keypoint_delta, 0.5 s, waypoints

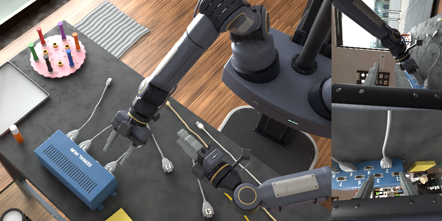R -127 1142 558, -50 65 -57, 75 -1 -66, 57. L 62 983 528, -68 0 74, 0 100 0, 34. Camera 2070, 2 85 53, 100 -2 0

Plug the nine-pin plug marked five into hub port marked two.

R525437528497500504503500498 L500500500500504500500495500
